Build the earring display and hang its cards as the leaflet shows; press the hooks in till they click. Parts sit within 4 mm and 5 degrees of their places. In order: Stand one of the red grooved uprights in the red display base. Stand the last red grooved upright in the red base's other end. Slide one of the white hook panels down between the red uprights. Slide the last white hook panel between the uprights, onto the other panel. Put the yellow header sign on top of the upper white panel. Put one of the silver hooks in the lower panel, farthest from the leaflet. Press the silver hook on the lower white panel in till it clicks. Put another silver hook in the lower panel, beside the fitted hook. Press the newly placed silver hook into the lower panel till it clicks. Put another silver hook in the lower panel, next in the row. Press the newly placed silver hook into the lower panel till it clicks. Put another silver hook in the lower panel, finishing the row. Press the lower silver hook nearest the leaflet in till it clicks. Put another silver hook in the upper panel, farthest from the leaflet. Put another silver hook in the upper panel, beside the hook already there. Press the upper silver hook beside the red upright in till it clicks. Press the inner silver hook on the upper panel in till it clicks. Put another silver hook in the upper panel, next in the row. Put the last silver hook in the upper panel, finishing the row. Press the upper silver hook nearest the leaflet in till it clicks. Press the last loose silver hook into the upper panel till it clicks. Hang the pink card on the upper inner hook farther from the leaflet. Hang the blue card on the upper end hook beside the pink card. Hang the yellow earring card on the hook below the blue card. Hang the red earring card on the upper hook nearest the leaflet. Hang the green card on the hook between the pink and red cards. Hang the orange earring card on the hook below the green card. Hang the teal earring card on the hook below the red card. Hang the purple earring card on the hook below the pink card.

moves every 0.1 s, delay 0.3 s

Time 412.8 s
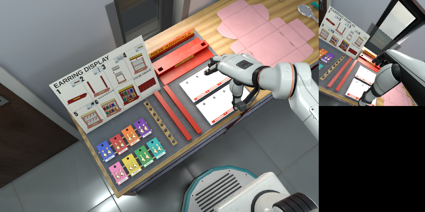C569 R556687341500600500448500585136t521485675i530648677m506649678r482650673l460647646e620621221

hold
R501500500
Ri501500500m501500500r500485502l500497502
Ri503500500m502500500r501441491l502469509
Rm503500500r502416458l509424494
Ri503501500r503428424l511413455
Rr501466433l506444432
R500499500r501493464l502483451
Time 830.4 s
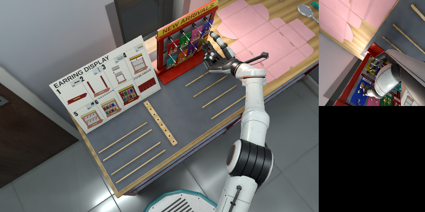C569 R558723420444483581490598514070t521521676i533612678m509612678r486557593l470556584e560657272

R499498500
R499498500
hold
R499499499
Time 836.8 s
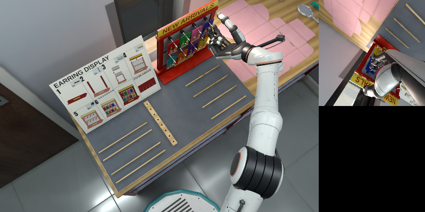C569 R560693416445483581490598514070t521521676i533612678m509612678r486557593l470556584e558642263

hold
R499498498
hold
hold
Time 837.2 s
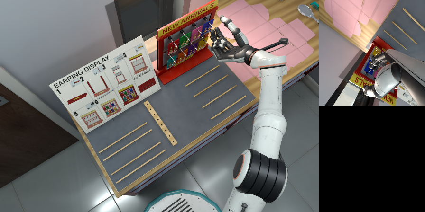C569 R561693414444483581491599514070t521521676i533612678m509612678r486557593l470556584e559641262

hold
R500500494499500499500
R499503487497500498500
R494506478495500496500
R488512473493500495500
R479516470492499494500
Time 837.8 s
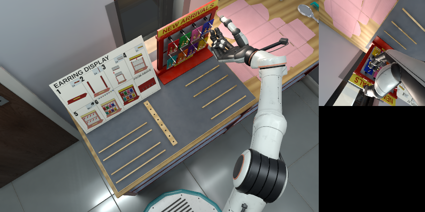C569 R561693412444484582492599513070t521521676i533612678m509612678r486557593l470556584e558639260

R471520471490499493500
R466522474489500493500
R465521479490500493500
R469518486492500494500
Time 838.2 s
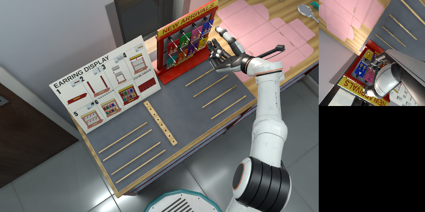C569 R555700401443497582499600503070t521521676i533612678m509612678r486557593l470556584e553629253

R474513491493499495500
R483507496495499497500
R490503499
R495501500499500499500
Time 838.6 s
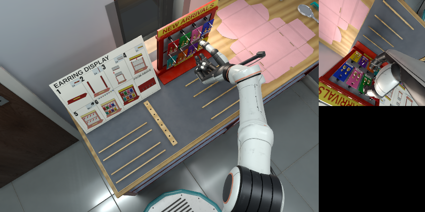C569 R541710393444513582509599490070t521521676i533612678m509612678r486557593l470556584e546625250

R497500500
R499499500499500500500
R500499499
hold
